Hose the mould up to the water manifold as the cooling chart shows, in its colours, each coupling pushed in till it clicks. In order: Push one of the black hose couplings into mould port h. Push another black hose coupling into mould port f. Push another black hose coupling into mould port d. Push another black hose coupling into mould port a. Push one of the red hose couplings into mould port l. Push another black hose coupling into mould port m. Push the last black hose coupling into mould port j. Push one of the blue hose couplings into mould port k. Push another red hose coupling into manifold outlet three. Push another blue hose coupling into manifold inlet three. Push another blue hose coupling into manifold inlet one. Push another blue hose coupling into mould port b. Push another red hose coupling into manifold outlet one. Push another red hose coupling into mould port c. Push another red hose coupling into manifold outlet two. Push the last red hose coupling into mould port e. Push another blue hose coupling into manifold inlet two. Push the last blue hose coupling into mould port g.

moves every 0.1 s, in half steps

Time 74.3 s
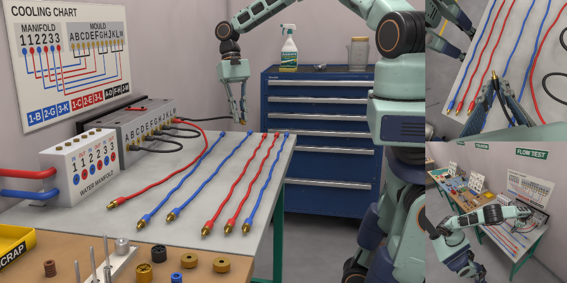C516 R517571580510594467404500471016e584468578

R447482469498554500500
R446488477498556500500
R447494487498554502500
R448498494498554502500
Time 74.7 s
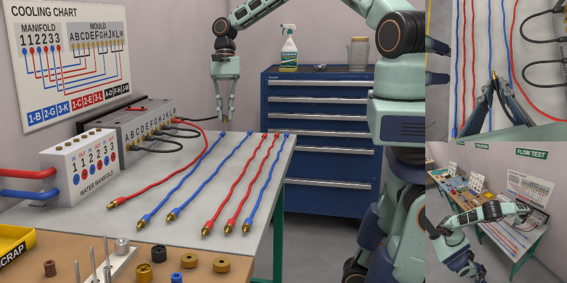C516 R505569576496593464401500513016e582465575

R448500495498554502500
R447500497500554502500
R451500502500554500500
R449498508500554500500
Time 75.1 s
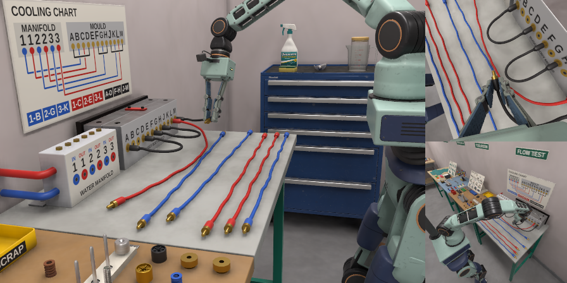C516 R494569576481593468415501552016e580463573

R450500516500554502500
R451500521500554502500
R452500523502556502500
R452500525502554502500
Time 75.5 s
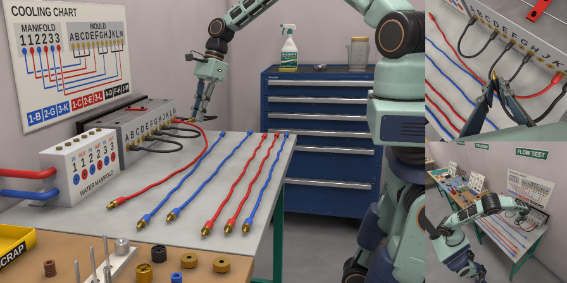C516 R483569580468592478443500582016e576461569

R456500528502554502500
R461500533500556502500
R470502539502554502500
R477504544502552500500
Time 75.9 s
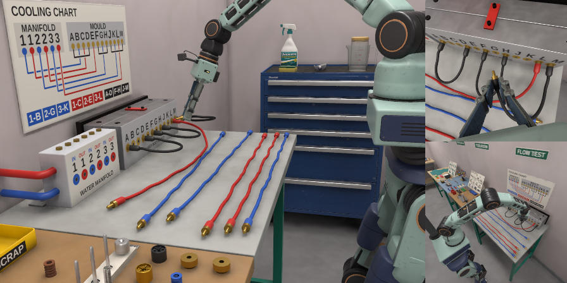C516 R475570588461592492481500598016e570459564

R477508544502552500500
R475512544502552502500
R474524536502546502500
R472536525502536500500
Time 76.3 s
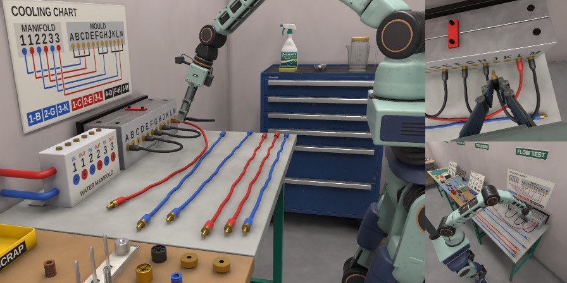C516 R470573596459591506515501599016e562460558

R475538513502524500500
R480530508502516500500
R493516505
R498504502500502500500
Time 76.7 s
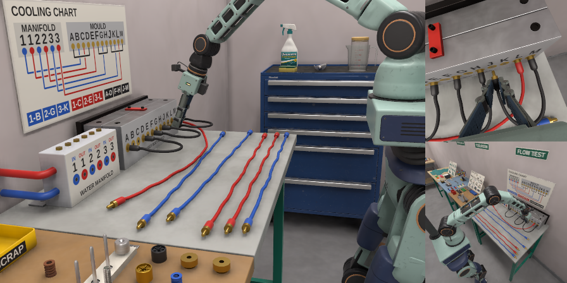C516 R466579598460591511528500596016e555464555

hold
hold
hold
R496500501502502500500
R489500502
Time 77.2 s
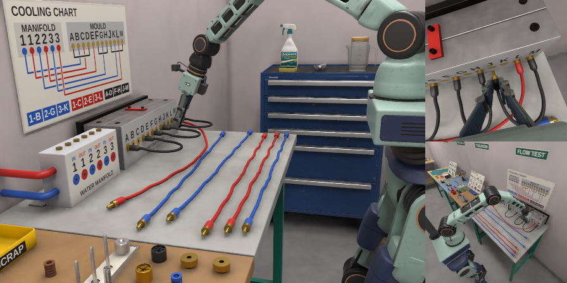C516 R465579598460591512529500596016e555464555

R487500502
R487500503
R487500505500500502500
R489500504
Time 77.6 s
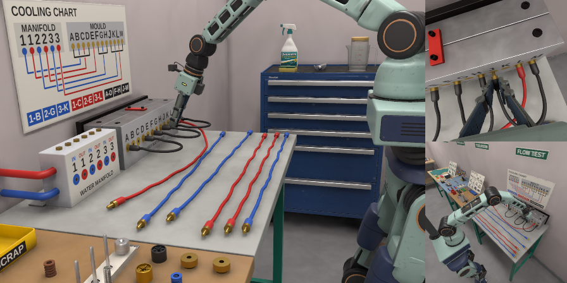C516 R463579599460591512529500596016e553466555

R493500503
hold
hold
R485498503
